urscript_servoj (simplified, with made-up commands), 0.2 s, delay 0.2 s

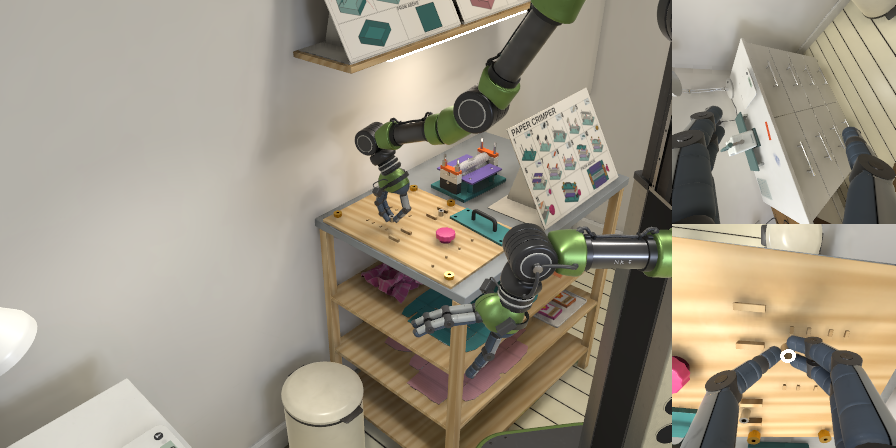R joints 43 22 48 -1 -108 -1, 388 -515 50, 2 -4 -100, 74 -67 4, 6, tips 0 -11 145, 12 12 146, -12 13 146. L joints -5 -26 121 0 -85 0, 417 191 198, 76 -7 -65, -64 6 -76, 126, tips 0 75 145, 12 -74 147, -12 -74 147. Torso joints 838. Base. Camera 657 1027 996, -6 -85 -52, -99 10 -6
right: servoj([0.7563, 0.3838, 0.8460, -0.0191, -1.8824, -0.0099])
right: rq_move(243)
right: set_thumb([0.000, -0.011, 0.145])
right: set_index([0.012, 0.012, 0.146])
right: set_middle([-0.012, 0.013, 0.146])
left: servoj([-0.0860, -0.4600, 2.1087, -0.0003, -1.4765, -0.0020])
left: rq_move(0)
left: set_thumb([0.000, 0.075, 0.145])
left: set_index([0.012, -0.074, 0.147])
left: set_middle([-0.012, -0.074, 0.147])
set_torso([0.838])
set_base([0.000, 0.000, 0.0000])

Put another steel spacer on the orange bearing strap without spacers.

right: servoj([0.8819, 0.4756, 0.7851, -0.1909, -1.7319, -0.1695])
right: rq_move(255)
right: set_thumb([0.000, -0.008, 0.143])
right: set_index([0.012, 0.009, 0.145])
right: set_middle([-0.012, 0.010, 0.145])
set_base([0.000, 0.000, 0.0003])
